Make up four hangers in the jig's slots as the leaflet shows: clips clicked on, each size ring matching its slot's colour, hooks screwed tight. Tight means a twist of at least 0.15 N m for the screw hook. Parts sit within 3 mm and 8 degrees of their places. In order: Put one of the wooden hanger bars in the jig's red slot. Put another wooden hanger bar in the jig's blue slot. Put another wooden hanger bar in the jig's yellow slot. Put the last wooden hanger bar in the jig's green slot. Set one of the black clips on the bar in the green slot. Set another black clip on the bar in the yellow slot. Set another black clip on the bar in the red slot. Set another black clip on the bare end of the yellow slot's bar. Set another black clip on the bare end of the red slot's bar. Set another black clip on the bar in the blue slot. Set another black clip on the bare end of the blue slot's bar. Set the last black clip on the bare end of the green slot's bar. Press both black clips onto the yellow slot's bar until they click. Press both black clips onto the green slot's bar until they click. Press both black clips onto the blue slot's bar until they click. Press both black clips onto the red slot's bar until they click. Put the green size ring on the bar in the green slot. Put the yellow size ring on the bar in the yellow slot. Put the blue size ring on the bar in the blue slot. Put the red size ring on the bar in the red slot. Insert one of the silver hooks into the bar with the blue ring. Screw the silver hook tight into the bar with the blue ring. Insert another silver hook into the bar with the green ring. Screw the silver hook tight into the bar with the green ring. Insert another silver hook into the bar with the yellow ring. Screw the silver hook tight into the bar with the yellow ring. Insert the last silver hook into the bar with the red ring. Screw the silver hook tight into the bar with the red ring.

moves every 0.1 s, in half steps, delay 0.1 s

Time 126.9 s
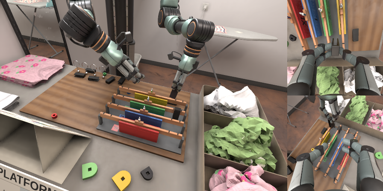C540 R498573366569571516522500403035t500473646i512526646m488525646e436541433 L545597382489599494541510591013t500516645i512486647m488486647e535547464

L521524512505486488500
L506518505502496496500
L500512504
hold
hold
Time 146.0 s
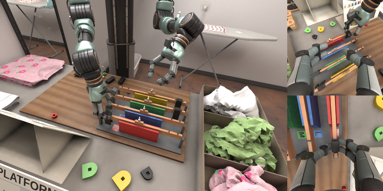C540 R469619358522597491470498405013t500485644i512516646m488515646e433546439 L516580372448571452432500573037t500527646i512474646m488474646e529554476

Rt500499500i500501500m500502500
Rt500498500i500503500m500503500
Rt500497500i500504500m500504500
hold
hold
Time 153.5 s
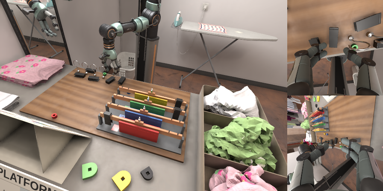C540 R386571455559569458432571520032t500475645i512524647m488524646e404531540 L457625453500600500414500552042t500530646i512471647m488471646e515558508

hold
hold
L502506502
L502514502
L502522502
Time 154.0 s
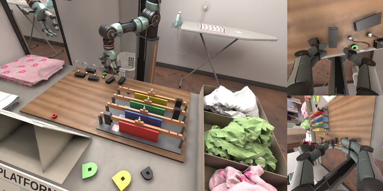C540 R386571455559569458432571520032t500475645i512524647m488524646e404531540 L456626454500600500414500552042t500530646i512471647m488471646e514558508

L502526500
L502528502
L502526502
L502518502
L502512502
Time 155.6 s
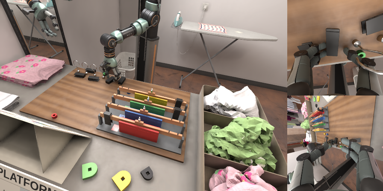C540 R386571455559569458432571520032t500475645i512524647m488524646e404531540 L456638454500600500414500552041t500530646i512471646m488472646e514558505

Lt500488500i500512500m500512500
Lt500494498i500504499m500504499
L504500500t500487494i500510496m500508497
Lt500478489i500516493m500514493
Lt500477489i500517493m500516493
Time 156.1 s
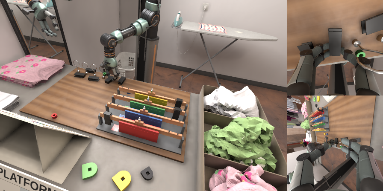C540 R386571455559569458432571520032t500475645i512524647m488524646e404531540 L457638454500600500414500552020t500519645i512482647m488483646e514558505

Lt500479490
Lt500478490i500518493m500517494
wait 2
L500484502
R502496504500502500500 L500468502
R502496504 L500448502
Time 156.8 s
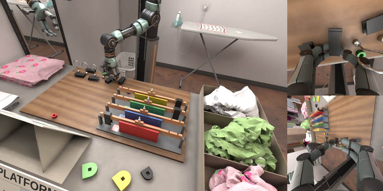C540 R386571455559569458432571520032t500475645i512524647m488524646e404531540 L457637453500600500414500552017t500517644i512482646m488484646e514558506

L500430502
L490412501500506504500
L476406496501516508500
L451408492501532518500
L427420492502548528500
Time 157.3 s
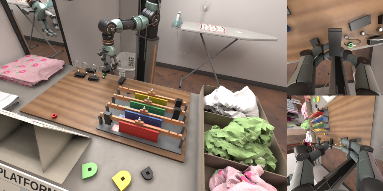C540 R386571456559569457433571521032t500475645i512524647m488524646e405531541 L454617453496600500417497556017t500517644i512482646m488484646e514558508

L411434491501560536500
L403442492497566540500
L401444492491566543500
L401442492488564545500
L403436492484562547500
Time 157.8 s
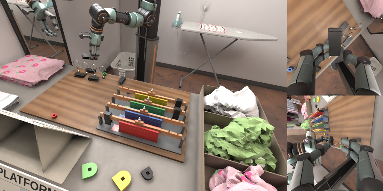C540 R386571455559569457433571521032t500475645i512524647m488524646e405531541 L429599451466594508463479591017t500517644i512482646m488484646e506557501

L415436493482556546500
R502498502 L429440494481548542500
L441448495483538537500
L456470498484528529500
L468492499488520523500
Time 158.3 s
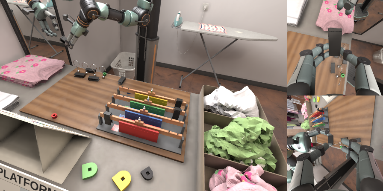C540 R386571455559569457433571521032t500475645i512524647m488524646e405531541 L406583449438577518518492598017t500517644i512482646m488484646e499555492

L484512501493510513500
L496520500498504504500
hold
L502502500
hold
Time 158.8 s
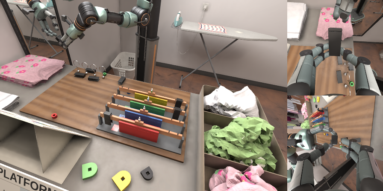C540 R386571455559569457433571521032t500475645i512524647m488524646e405531541 L401584448433571521529499596017t500517644i512482646m488484646e498554490

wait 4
R502498504
hold
hold
hold
B500503502
B499511510
B497522522
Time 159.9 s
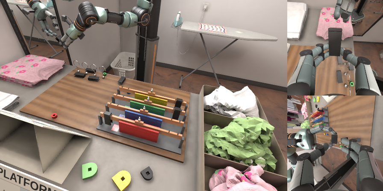C540 R387571455559568457433571520032t500475645i512524647m488524646e406531539 L402584447433571520528500596017t500517644i512482646m488484646e501554489

B496535535
B494545544
L513500493500500502500 B493554553
B492558559
L502496506 B491563564
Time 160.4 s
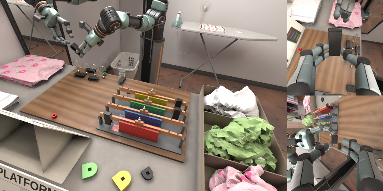C540 R417571429564568466430571511032t500475645i512524647m488524646e424531516 L433585424430571511515500599017t500517644i512482646m488484646e524554479

Lt500479491m500518493 B490563564
B491563564
B491560561
R500496504 B492555556
B494547547
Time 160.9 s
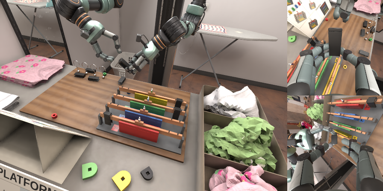C540 R479571395571569482430571494032t500475645i512524647m488524646e465532481 L496585393430571494491500600017t500517645i512482646m488484646e571554469

B496537538
B497528529
B498516517
hold
hold
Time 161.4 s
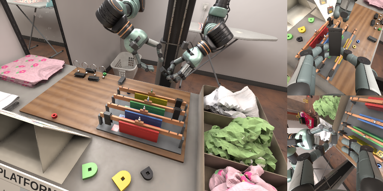C540 R516571383572569492431571485032t500475645i512524647m488524646e490531466 L533585384431571485478500598017t500517645i512482646m488484646e596554468

hold
hold
hold
hold
hold
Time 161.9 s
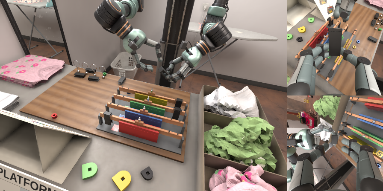C540 R515571383572568492431571485032t500475645i512524647m488524646e490531466 L532585384431571484478500598017t500517645i512482646m488484646e596554468

hold
hold
R508504499504500502500
R520508494508502503500
R528516494506502504500
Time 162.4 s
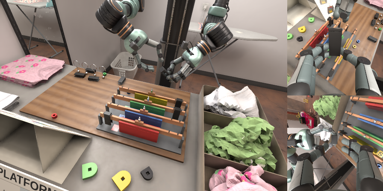C540 R516571383572569492431571486032t500475645i512524647m488524646e490531466 L532585384431571484478500598017t500517645i512482646m488484646e597554468

R532522497t500503500i500496500m500496500
R526520502t500504500i500495500
R516514503t500504500i500495500m500495500
R506506504t500504500i500495500m500495500
Rt500504500i500495500m500496500
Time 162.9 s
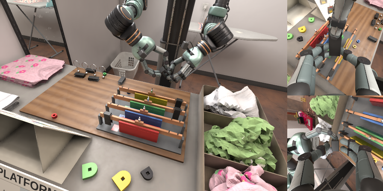C540 R523577381571570494430570489024t500479645i512520647m488520646e494529464 L532585384431571484478500598017t500517645i512482646m488484646e596554468

Rt500504500i500495500m500495500
Rt500504500i500495500m500495500
Rt500501500i500500499m500495500
Rt500504499i500496499m500497499
Rt500513495i500489496m500491496
Rt500522490i500482493m500484493
Rt500523488i500481492m500483492
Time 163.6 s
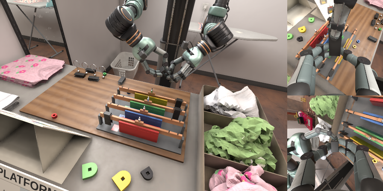C540 R523577381571570494430570489014t500484645i512515647m488515646e494529464 L532585384431571484478500598017t500517645i512482646m488484646e597554468

R502496502t500523488i500480491m500482492
hold
Rt500522489
Ri500480492
hold
Lt500489496i500510497m500509497
Lt500499500i500501500m500501500
Lt500501500i500499500m500499500
